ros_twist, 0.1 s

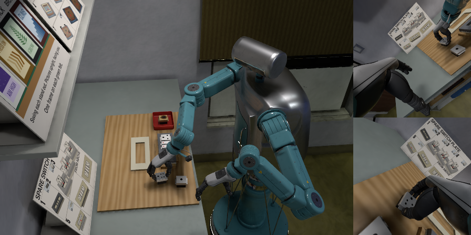R 537 181 882, 0 0 -100, 99 13 0, 40, tips 16 20 124, 21 74 126, 4 76 126. L 353 418 1011, 0 0 -100, -100 0 0, 96, tips 15 12 123, 21 -106 124, 4 -106 125. Base. Camera 594 1279 2048, -9 -79 -61, -99 11 1

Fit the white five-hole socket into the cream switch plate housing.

right_twist: {linear: {x: -0.010, y: -0.063, z: 0.138}, angular: {x: 0.01, y: -0.01, z: -0.09}}
right_gripper: {position: 0.025}
right_thumb: {thumb_x: 0.000, thumb_y: 0.000, thumb_z: 0.000}
right_index: {index_x: 0.000, index_y: 0.000, index_z: 0.000}
right_middle: {middle_x: 0.000, middle_y: 0.000, middle_z: 0.000}
left_twist: {linear: {x: 0.000, y: 0.000, z: 0.000}, angular: {x: 0.00, y: 0.00, z: 0.00}}
left_gripper: {position: 0.096}
left_thumb: {thumb_x: 0.000, thumb_y: 0.000, thumb_z: 0.000}
left_index: {index_x: 0.000, index_y: 0.000, index_z: 0.000}
left_middle: {middle_x: 0.000, middle_y: 0.000, middle_z: 0.000}
cmd_vel: {linear: {x: 0.000, y: 0.000}, angular: {z: 0.00}}
